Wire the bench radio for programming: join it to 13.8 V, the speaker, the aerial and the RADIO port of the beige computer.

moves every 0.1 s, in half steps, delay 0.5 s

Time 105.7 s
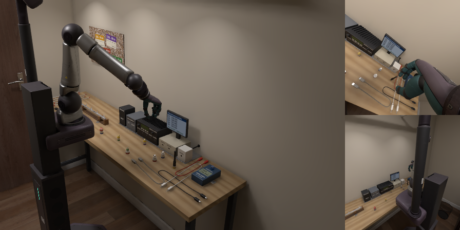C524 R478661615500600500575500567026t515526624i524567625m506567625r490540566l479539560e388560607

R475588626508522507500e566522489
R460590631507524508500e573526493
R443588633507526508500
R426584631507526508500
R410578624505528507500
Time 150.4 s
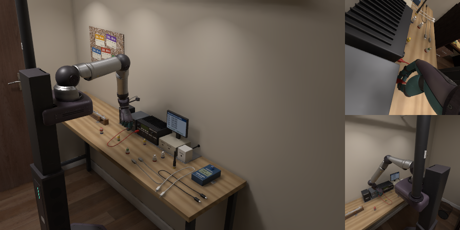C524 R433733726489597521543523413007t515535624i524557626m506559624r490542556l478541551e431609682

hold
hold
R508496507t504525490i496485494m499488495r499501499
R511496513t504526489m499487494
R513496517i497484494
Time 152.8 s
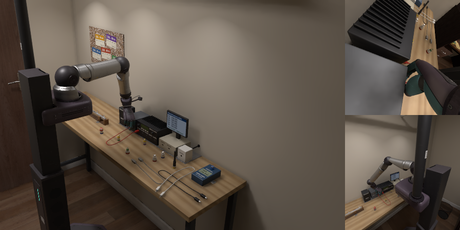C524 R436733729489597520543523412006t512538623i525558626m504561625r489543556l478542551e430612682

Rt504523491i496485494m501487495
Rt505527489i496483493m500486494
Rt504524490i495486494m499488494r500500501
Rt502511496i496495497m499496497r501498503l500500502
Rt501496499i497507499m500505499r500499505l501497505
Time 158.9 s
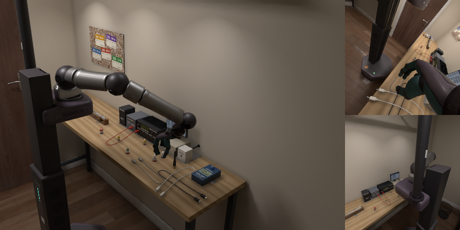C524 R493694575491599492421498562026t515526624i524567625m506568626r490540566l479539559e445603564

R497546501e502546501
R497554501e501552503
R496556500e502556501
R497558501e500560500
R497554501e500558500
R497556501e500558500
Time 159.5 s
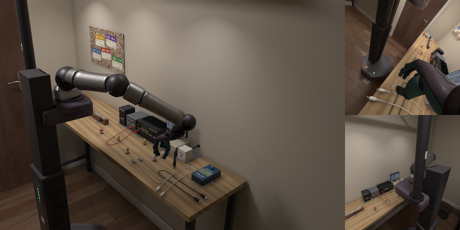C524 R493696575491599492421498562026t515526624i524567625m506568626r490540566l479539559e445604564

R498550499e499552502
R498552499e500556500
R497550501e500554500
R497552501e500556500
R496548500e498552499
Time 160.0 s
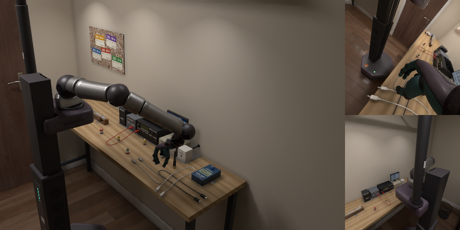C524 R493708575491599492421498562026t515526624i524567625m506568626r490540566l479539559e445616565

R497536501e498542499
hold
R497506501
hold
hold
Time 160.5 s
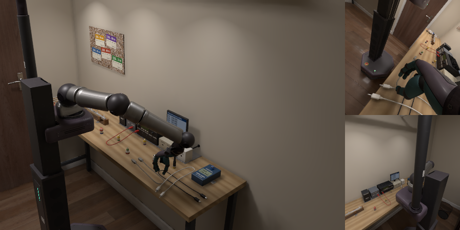C524 R493719575491599492421498562026t515526624i524567625m506568626r490540566l479539559e445627565

R496514495t500501500m500498499
R492532491t500507499i499497500m500496499r500500499l500500499
R490558485501498498500t500503499i499499500m500498499r500501500l500500501
R488576484t500499500m500501500r500500501
R492576486r500500501l500500501
R493568492501500498500
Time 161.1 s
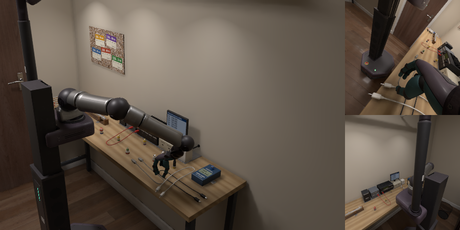C524 R493723575491599492421498562026t515526624i524567625m506568626r490540566l479539559e445632564

R495550497
R496534500
R498520499
hold
hold
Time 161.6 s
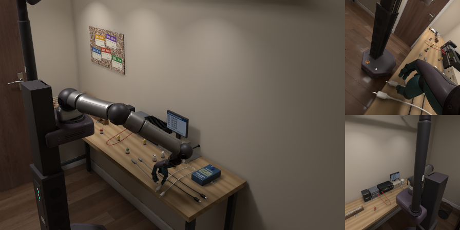C524 R492734573491599492421498561023t515528624i523566625m506566625r490540566l479539560e445639564

hold
Rm500500501
Rt500500501
hold
hold
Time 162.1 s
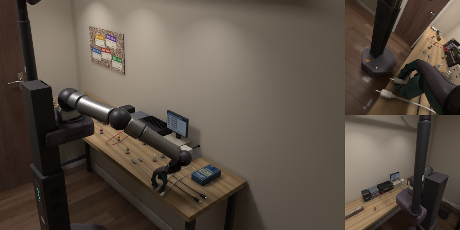C524 R492741572492599493421498561025t515527624i523566625m506567625r490540566l478539560e446644565

R497502501
hold
Rt500499500
hold
Rt500506499i501496500m500495500
Rt500506500
R499504502m500495500
Rt500504500i500496500m500495500
Rt500505500i500496500m500495500
Ri500496500m500495500
Rt500500499i500496500m500501500
Rm500501500
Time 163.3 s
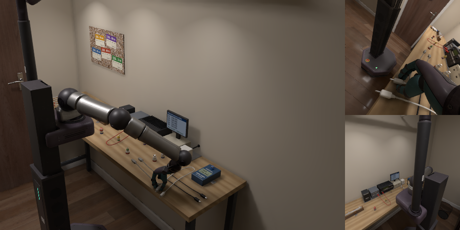C524 R492741572492599493421498561018t515531624i524563625m506564625r490540566l478539560e446644565

Rt500511497i499497499m500496499r500500499l500500499
Rt501520494i498494497m499492497r500500497l501500497
Rt502526491i498491496m499489496
Rt503523491i498489496m499488495r500500497l501501497
Rr500500497l501500497
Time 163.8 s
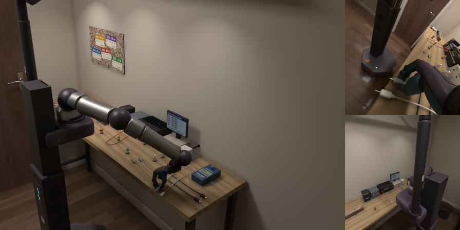C524 R492741572492599493421498561011t516533625i524559625m506560625r490540566l478539560e446644565

Rr500500497l501500498
Rr500500497l500500498
hold
Rr500501497l500500498
hold
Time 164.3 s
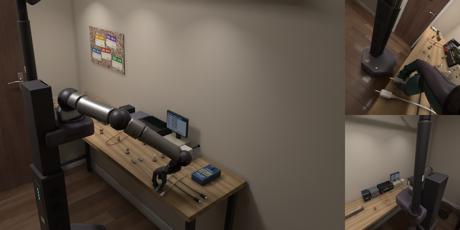C524 R492741572492599493421498561008t515537624i524559625m506560625r490540563l479539557e446645565

R498500499i497488495m500489496r500501497l500501498
R498496499
R498482499
R497464498498498499500r499501499l500501499
R494434494500496500500t501515495i498491497m500492497
R489404487500492500500r500501499l500501499
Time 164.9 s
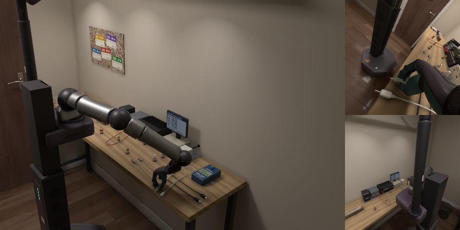C524 R492741572492599493421498561008t515537624i524559625m506560625r490541558l479540553e446645565

R486378476500488500500r500502499
R480360466499482502500
R477352459497476501500
R473350455497472501500t502517494
R467350461497466501500t502519493i498490496m499491496
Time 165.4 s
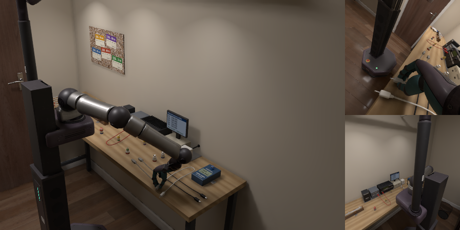C524 R492736572492599493420498560008t515536624i524559625m506560625r490542556l478541551e445641564

R461350476496460503500t502521492i498489496m499489495
R450356506496448503500t503522492
R442368545495438502500t503522491
R436386581493430501500
R432408609491426500500
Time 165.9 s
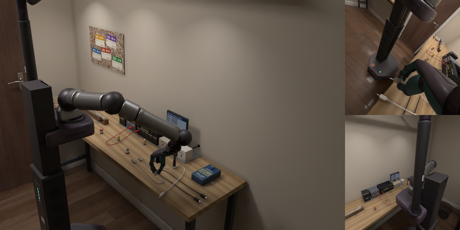C524 R489710565493599491413499550008t515536624i524559625m507560625r490543556l478542551e439621560

R432428625491426500500
R432444636493428501500
R434456642493430501500
R435464645494430499500
R435474645495430497500e489456565
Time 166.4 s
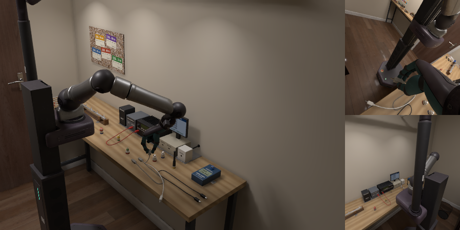C524 R479682568497599486401500515008t516536624i524559625m506560625r490543556l478542551e429597564

R435486647496430495500e499468564
R435500645496432495500t502521492i497488495e512480564
R435514645496432495500e527490570
R434528642496432495500e540500575
R435540640497432494500e552512582
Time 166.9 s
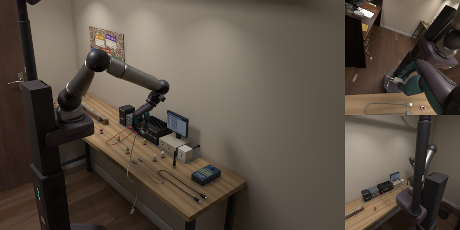C524 R467670594507598481406500465008t516537624i524559625m506560625r490543556l478542551e422580577

R435552636498432495500e563524593
R435560631498432495500e567536605
R438570626501434494500e568546616
R438578621501436494500e564556628
R440586618501438494500e556564637
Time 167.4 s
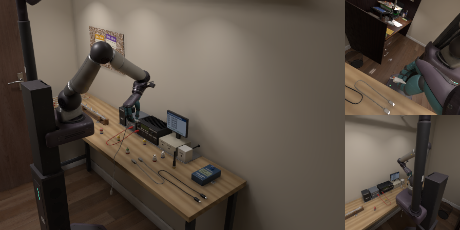C524 R455670624519597483434500425008t515536624i523559625m506560625r490543556l478542551e425575591

R441592613501440494500e547572646
R443598610503440495500e534580648
R445602607503442495500e522586648
R448606601503442495500
R449608600503444495500
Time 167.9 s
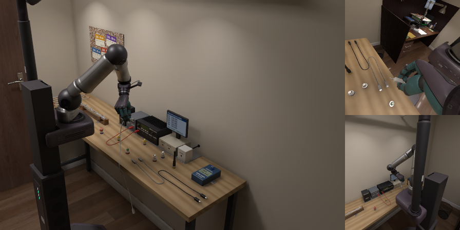C524 R443683651529596493475501403008t515536624i523559625m506560625r490543556l478542551e438583612

R452604590505448496500
R458596579504454497500
R465580563504464497500
R474562545504472497500
R483540530503482499500
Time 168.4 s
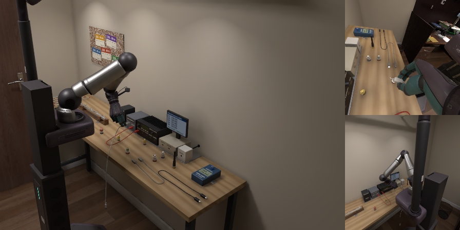C524 R432703675533594507516502401008t515536624i523559625m506560625r490543556l478542551e445599642

R491522516503488499500
R496510507t501514495i499491497m499492496
hold
hold
R498500499
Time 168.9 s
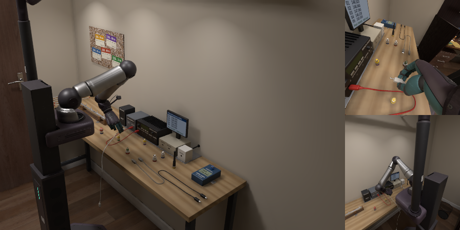C524 R424721691531593519545503411008t515536624i523559625m506560625r490543556l478542551e441614664

Re503508499
hold
hold
hold
hold
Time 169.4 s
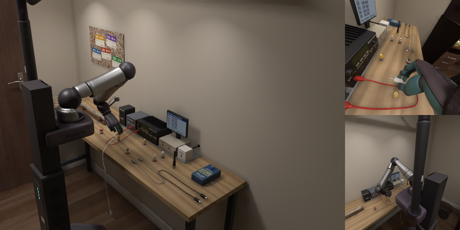C524 R423725694530593521550503413008t515536624i524558625m505559625r490543556l478542551e440616667

hold
R501498494
R502498492
hold
hold
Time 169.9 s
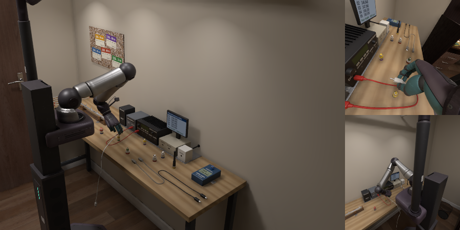C524 R423725694530593521550503413008t515536624i524558625m505559625r490543556l478542551e441617666

hold
R501500498
hold
hold
hold
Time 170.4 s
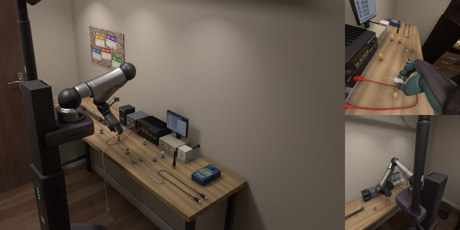C524 R423725693530593521550503413008t515536624i524558625m505559625r490543556l478542551e441617666

hold
hold
hold
Rt501515495m501493497
hold
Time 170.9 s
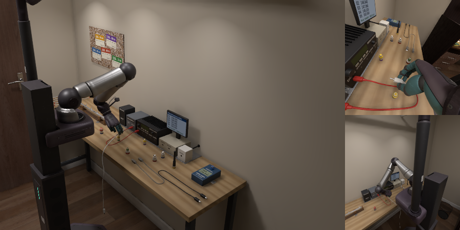C524 R423725693530593521550503413008t515536624i524558625m505559625r490543556l478542551e441617666

hold
hold
hold
hold
hold
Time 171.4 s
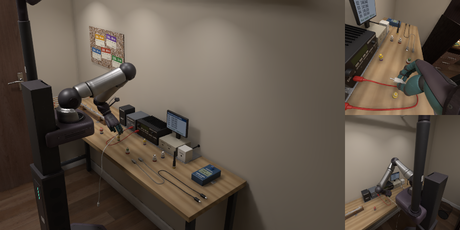C524 R423725693530593521550503413008t515536624i524558625m506559625r490543556l478542551e441617666

hold
hold
hold
hold
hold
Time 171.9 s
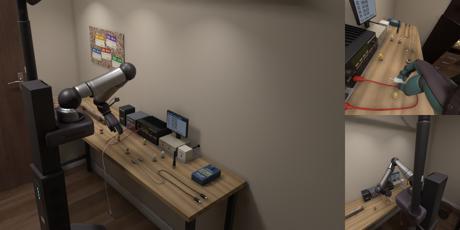C524 R423725693530593521550504413008t515535624i524558625m507559625r490543556l478542551e441617666

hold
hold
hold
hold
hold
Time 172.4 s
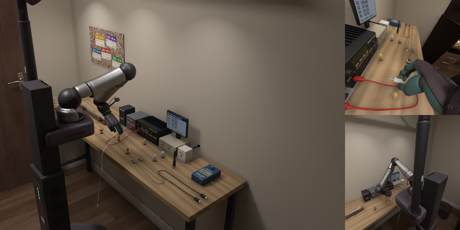C524 R423725693530593521550503413008t515535624i524558625m507559625r490543556l478542551e441617666

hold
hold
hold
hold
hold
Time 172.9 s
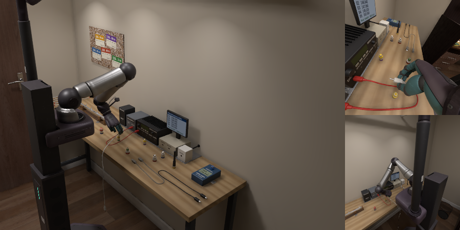C524 R423725693530593521550503413008t515535624i524558625m507559625r490543556l478542551e441617666

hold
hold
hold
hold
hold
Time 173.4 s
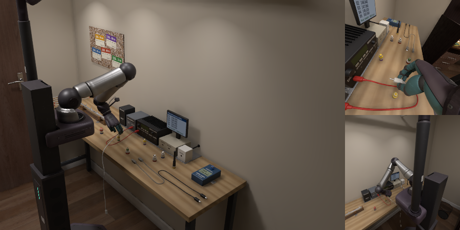C524 R423725693530593521550503413008t515535624i524558625m507559625r490543556l478542551e441617666

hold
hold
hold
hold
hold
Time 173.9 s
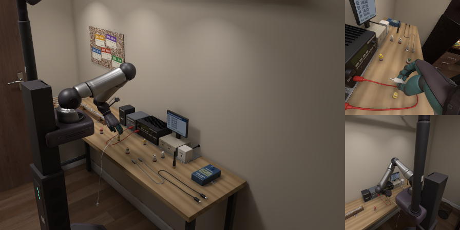C524 R423725693530593521550503413008t515535624i524558625m507559625r490543556l478542551e441617666

Rt502515495m499493497
hold
hold
hold
hold
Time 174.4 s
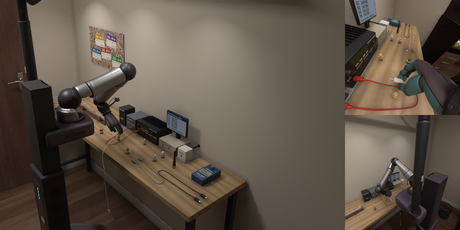C524 R423725693530593521550503413008t515535624i524558625m507559625r490543556l478542551e441617666

hold
hold
hold
hold
hold
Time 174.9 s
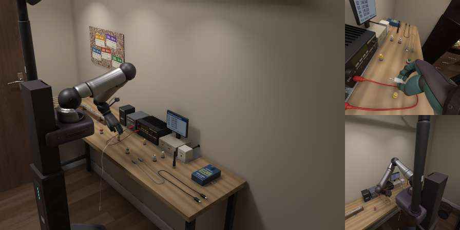C524 R423725693530593521550503413008t515535624i524558625m506559625r490543556l478542551e441617666

hold
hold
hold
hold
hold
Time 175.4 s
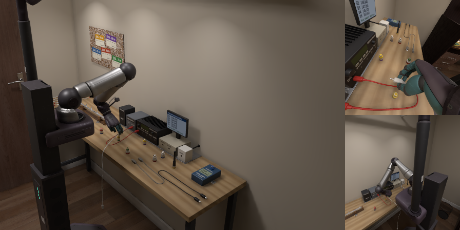C524 R423725693530593521550503413008t515535624i524558625m506559625r490543556l478542551e441617666

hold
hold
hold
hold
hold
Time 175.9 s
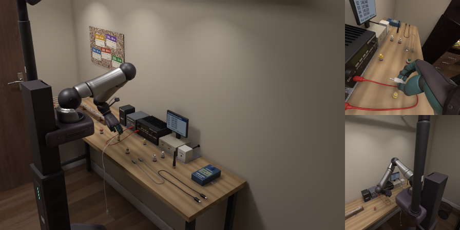C524 R423725693530593521550503413008t515535624i524558625m506559625r490543556l478542551e441617666

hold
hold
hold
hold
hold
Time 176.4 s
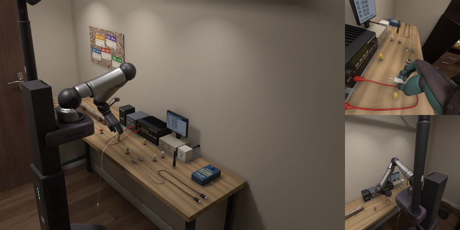C524 R423725693530593521550503413008t515535624i524558625m506559625r490543556l478542551e441617666

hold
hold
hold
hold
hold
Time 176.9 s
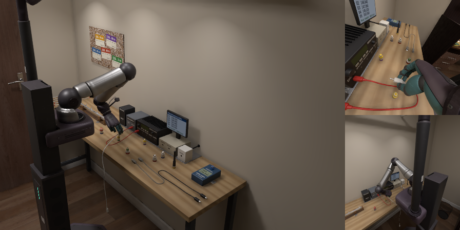C524 R423725693530593521550503413008t515535624i524558625m506559625r490543556l478542551e441617666

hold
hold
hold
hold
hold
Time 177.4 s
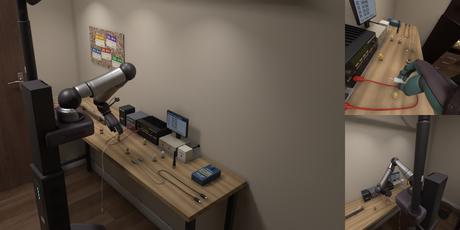C524 R423725693530593521550503413008t515535624i524558625m506559625r490543556l478542551e441617666

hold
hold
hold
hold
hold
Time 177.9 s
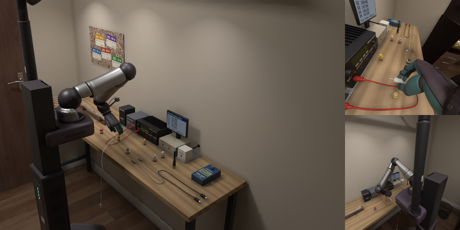C524 R423725693530593521550503413008t515535624i524558625m506559625r490543556l478542551e441617666

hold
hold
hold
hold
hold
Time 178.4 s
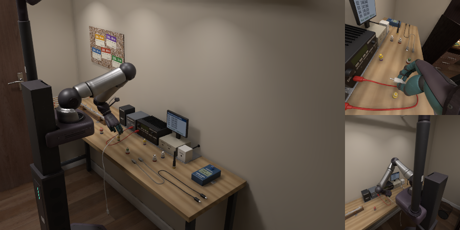C524 R423725693530593521550503413008t515535624i524558625m506559625r490543556l478542551e441617666

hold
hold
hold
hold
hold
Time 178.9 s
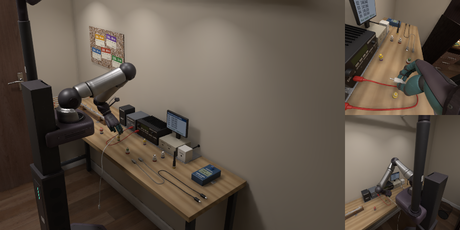C524 R423725693530593521550503413008t515535624i524558625m506559625r490543556l478542551e441617666

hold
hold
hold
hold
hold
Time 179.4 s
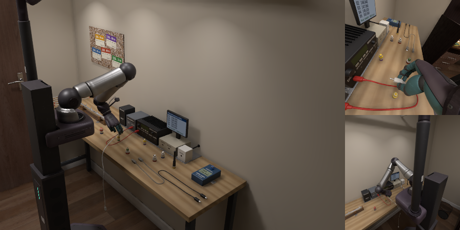C524 R423725693530593521550503413008t515535624i524558625m506559625r490543556l478542551e441617666

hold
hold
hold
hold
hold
